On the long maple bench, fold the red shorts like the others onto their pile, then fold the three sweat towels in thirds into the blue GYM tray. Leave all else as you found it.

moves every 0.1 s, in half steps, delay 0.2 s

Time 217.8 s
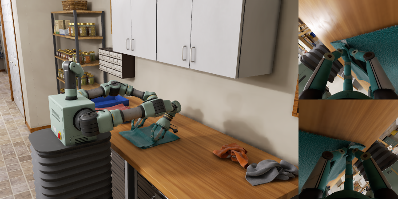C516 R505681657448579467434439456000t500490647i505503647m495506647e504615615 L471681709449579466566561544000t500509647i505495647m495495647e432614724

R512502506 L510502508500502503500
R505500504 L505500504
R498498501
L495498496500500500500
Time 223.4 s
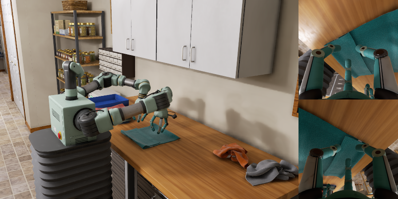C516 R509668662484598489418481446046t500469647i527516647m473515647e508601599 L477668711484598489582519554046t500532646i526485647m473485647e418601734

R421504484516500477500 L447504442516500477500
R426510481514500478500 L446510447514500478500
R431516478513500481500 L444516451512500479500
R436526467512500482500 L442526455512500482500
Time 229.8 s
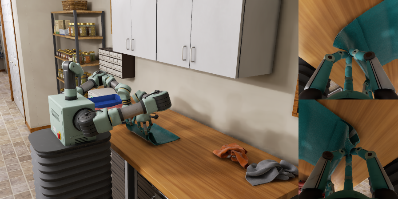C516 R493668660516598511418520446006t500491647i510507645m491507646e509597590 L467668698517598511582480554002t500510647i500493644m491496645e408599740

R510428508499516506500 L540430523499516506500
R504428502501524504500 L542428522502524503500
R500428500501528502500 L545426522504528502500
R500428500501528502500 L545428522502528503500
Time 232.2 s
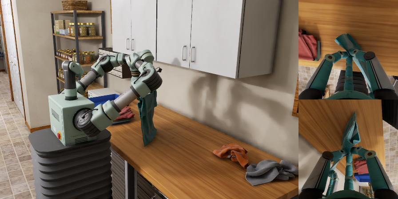C516 R484614663516597520408507540006t500491647i511506646m492508646e496569586 L501614705516597519591492460002t500510647i499493644m490497645e423569707

R479482505513522501500 L512482486513522501500i483517483
R485486503508516501500 L508488490510516500500
R490492502 L504492495
R493496500502504499500
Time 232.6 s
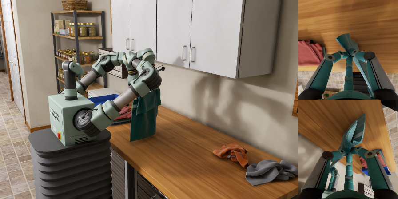C516 R480610664519595526417501555006t500491647i512506646m493508646e495568585 L505610702519595525583498445002t500510647i499493644m490498645e426567701

hold
R496498498500500500500
hold
hold
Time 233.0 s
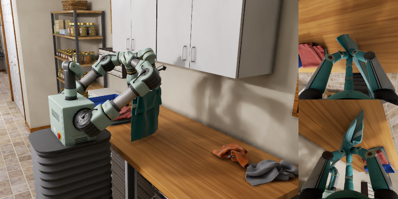C516 R479609664520594528420500560006t500491647i512506646m493508646e495568586 L506609701520594527580501440002t500510647i499493644m490498645e426567700

R497496500 L497498500
R497486500e498490501 L496490501e504496499
R496472498e498474501 L496474501e504480499
R496452498e500458500 L496454501e505462497
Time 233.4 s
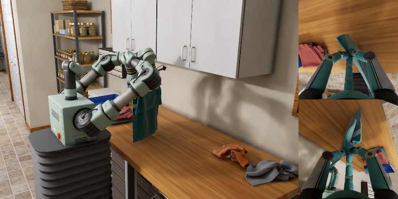C516 R479609664520594528420499560006t500491647i512506646m493508646e495568586 L506609701520594527580501440002t500510647i499493644m490498645e426567700

R494440499e500450503 L497440500e507454495
R496436498e500448503 L497438500e508452494
R496442498e500450503 L498442501e507454495
R497450500e502454503 L497450502e506456498
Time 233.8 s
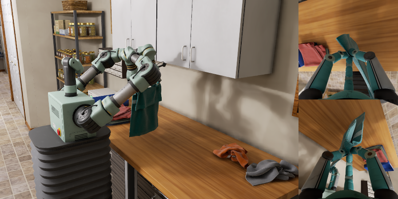C516 R479602664520594528420499560006t500491647i512506646m493508646e494561585 L506602701520594527580500440002t500510647i499493644m490498645e426560699

R497462500e507460503 L497464502e505462507
Re508476504 L497480502e506478508
hold
hold
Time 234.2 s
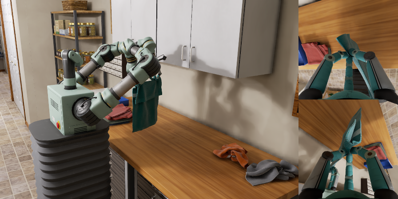C516 R479592664520594528420499560006t500491647i512506646m493508646e494551585 L506592701520594528580500440002t500510647i499493644m490498645e426550699

hold
hold
hold
hold
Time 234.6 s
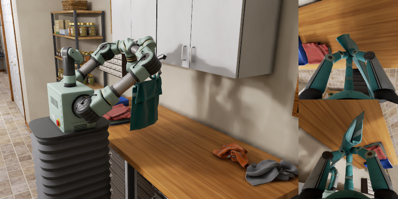C516 R479592664520594528420499560006t500491647i512506646m493508646e495550585 L506591701520594527580500440002t500510647i499493644m490498645e426549700

hold
hold
hold
hold
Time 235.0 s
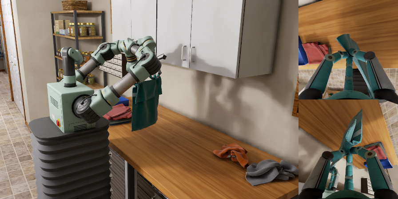C516 R479592664520594528420499560006t500491647i512506646m493508646e495550585 L506591701520594527580500440002t500510647i499493644m490498645e426549700

hold
hold
hold
hold
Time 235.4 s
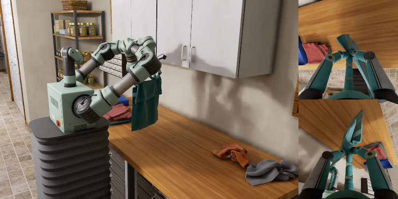C516 R479592664520594528420499560006t500491647i512506646m493508646e495550585 L506591701520594527580500440002t500510647i499493644m490498645e426549700

hold
hold
hold
hold
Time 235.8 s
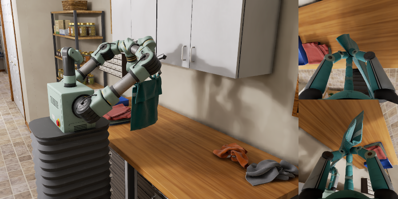C516 R479592664520594528420499560006t500491647i512506646m493508646e495550585 L506591701520594527580500440002t500510647i499493644m490498645e426549700

hold
hold
hold
hold
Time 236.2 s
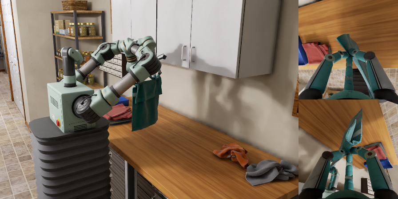C516 R479592664520594528420499560006t500491647i512506646m493508646e495550585 L506591701520594527580500440002t500510647i499493644m490498645e426549700

hold
hold
hold
hold
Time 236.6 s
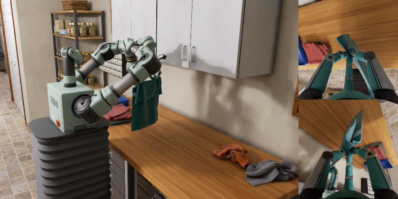C516 R479592664520594528420499560006t500491647i512506646m493508646e495550585 L506591701520594527580500440002t500510647i499493644m490498645e426549700

hold
hold
hold
hold
hold
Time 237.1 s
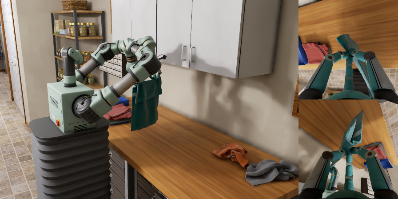C516 R479592664520594528420499560006t500491647i512506646m493508646e495550585 L506591701520594527580500440002t500510647i499493644m490498645e426549700

hold
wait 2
R496490498e502496503 L497492500e506500498
R496478498e502484503 L497480500e506488498
R497466500e502474503 L497470500e506476498
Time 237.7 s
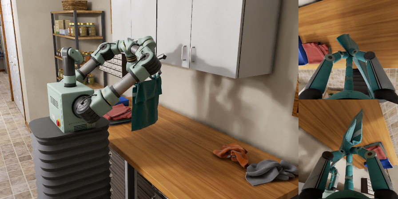C516 R479591664520594528420499560006t500491647i512506646m493508646e495550585 L506591701520594527580500440002t500510647i499493644m490498645e426549700

R496470498e502474503 L496472501e506478501
R496482498 L496484501e506490501
R496496498 L497496502
hold
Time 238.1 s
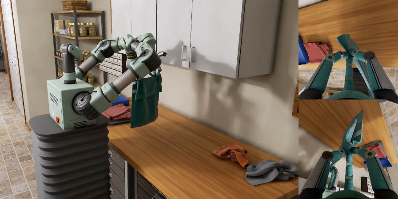C516 R479586664520594528420499560006t500491647i512506646m493508646e495545585 L506586701520594528580500440002t500510647i499493644m490498645e426544699

hold
hold
hold
hold
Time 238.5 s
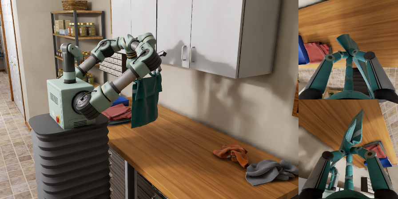C516 R479587664520594528420499560006t500491647i512506646m493508646e495545585 L506586701520594527580501440002t500510647i499493644m490498645e426544700

hold
hold
B499503499
B499508498
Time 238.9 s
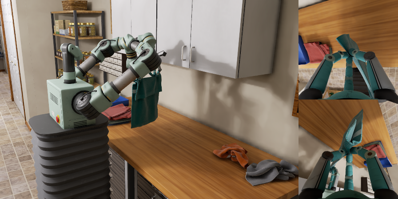C516 R479586664520594528420499560006t500491647i512506646m493508646e495545585 L506586701520594527580501440002t500510647i499493644m490498645e426544700

B498514497
B497518496
B496523495
R491496504 B496527495
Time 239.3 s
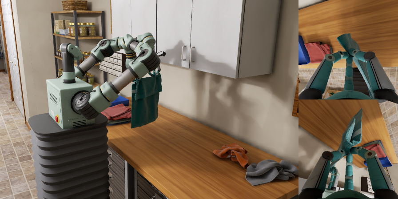C516 R478587665520594528420499560006t500491647i512506646m493508646e493545587 L505586702520594528580501440002t500510647i499493644m490498645e424544702

B496531494
B495535492
B494540491
B493544490
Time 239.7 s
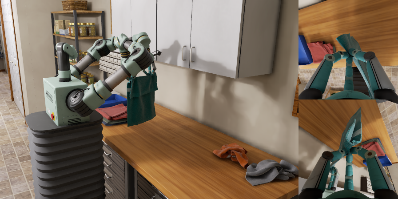C516 R470586673520594527421499562006t500491647i512506646m493508646e484545594 L498586710520594527579500439002t500510647i499493644m490498645e418544710

B493547490
B492550489
B492554488
B492557487
